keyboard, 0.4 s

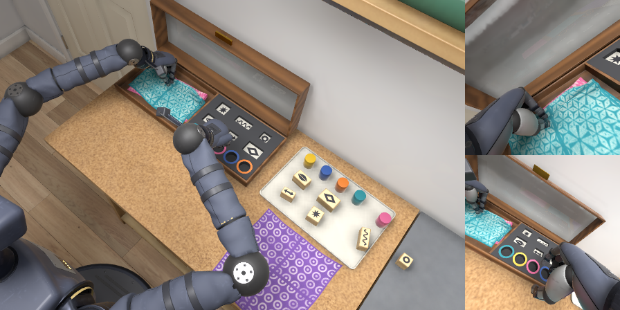R -46 964 600, -11 99 9, 64 0 77, 28, tips 15 17 125, 15 76 125, 6 44 74, -10 41 66, -21 39 60. L -186 1051 898, 5 100 -5, -64 0 -77, 0, tips 15 -39 126, 16 -53 126, 6 -45 63, -10 -43 56, -22 -42 51. Base. Camera 1081, 2 86 51, 100 -2 0

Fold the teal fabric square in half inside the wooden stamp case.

R> x1 L> d7 r6 w9 i1 l1
